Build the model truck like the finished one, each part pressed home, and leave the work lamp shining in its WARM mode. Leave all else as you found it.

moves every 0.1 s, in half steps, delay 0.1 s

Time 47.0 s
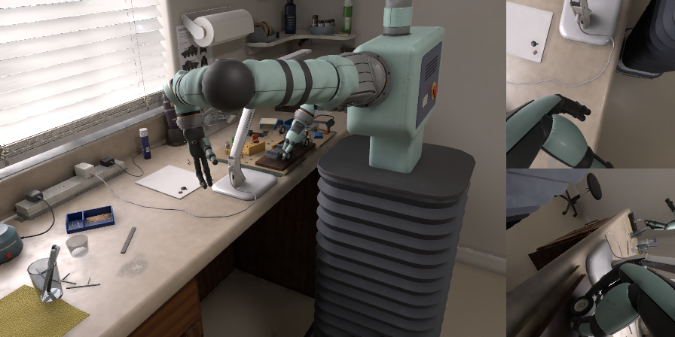C524 R526637570470592526446506416018t513518605i513558605m506537553e601611627 L474606476539557428527418450081t513510603i518411604m503410605e492542432

Rt500499500i500501500
Rt500499500i500502500
Rt499498500i500502500
Rt500497500i500503500
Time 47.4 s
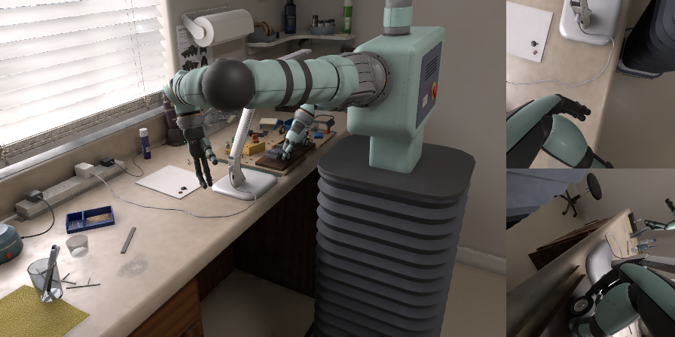C524 R526637570470592526446506416022t513515605i513561606m506537553e601611627 L474606476539557428527418450081t513510603i518411604m503410605e492542432

Rt499496500i500505500m500499503
Rt500498500i500504500m500499506
Rm500499506
Rt500501500m500500505
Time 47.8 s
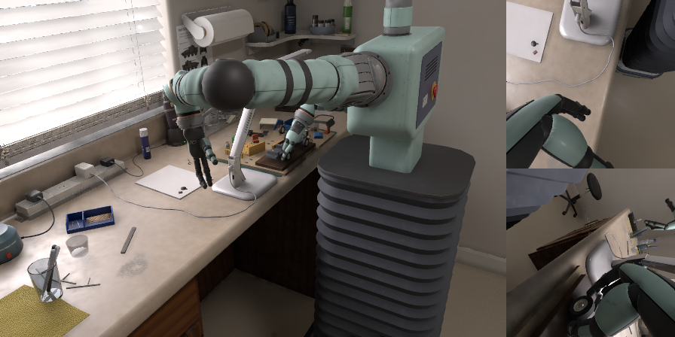C524 R526637570470592526446506416026t513513605i513565606m506536558e601611627 L474606476539557428527418450081t513510603i518411604m503410605e491542432

R503488500m500500504
R503470500499502499500
R502458507494512500500
R496452521487528502500
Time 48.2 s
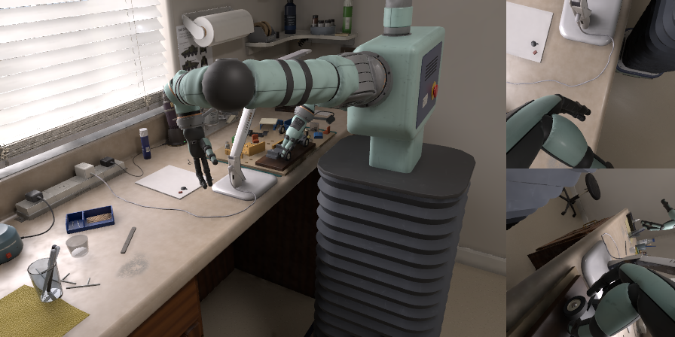C524 R526632570472593525443505418025t513513605i513566606m506536562e600609629 L474606476539557428527418450081t513510603i518411604m503410605e491542432

R489456534479542502500
R484468548473554505500e528516491
R483480556475562506500
R484490557477566506500
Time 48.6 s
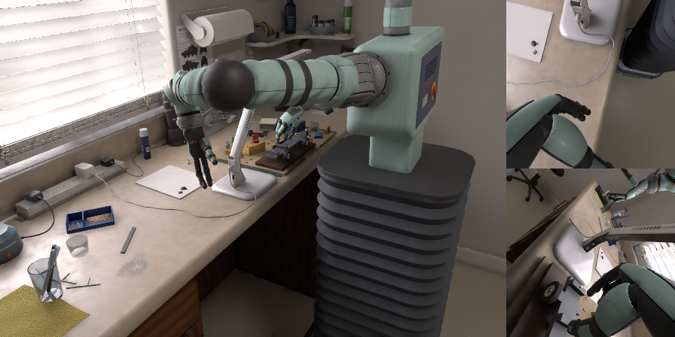C524 R523625578477596518419492442025t513513605i513566606m506536562e603610629 L474606476539557428527418450081t513510603i518411604m503410605e492542432

R483494556479566507500
R486498555480566509500
R486500555482566507500
R487502557485566507500
